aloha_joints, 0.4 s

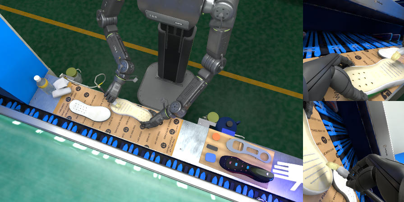R joints -3 30 -41 107 -38 -62 48, 435 -200 97, 31 -41 -86, 95 15 27, 10, tips 13 28 105, 17 52 105, 4 50 105, -10 46 101, -23 47 92. L joints 8 11 -29 67 80 -31 -18, 449 3 26, -13 -75 -65, -98 18 -1, 70, tips 13 2 105, 18 -79 106, 3 -81 106, -10 -80 102, -23 -79 90. Torso joints 853. Base. Camera 781 188 1252, -33 -14 -93, -34 94 -2
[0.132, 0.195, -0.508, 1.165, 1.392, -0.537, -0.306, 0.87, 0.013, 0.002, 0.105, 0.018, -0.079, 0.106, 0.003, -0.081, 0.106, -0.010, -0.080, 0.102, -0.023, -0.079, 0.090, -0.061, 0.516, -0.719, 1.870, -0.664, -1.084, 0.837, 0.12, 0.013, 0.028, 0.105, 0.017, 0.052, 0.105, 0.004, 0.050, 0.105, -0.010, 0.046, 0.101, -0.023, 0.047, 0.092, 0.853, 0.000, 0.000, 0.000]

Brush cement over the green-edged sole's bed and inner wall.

[0.135, 0.193, -0.508, 1.157, 1.398, -0.542, -0.308, 0.69, 0.013, -0.013, 0.106, 0.018, -0.071, 0.107, 0.003, -0.077, 0.106, -0.010, -0.077, 0.102, -0.027, -0.078, 0.090, -0.093, 0.575, -0.718, 1.888, -0.649, -1.062, 0.824, 0.00, 0.009, 0.048, 0.097, 0.017, 0.039, 0.100, 0.003, 0.047, 0.104, -0.010, 0.042, 0.099, -0.023, 0.047, 0.092, 0.853, 0.000, 0.000, 0.000]
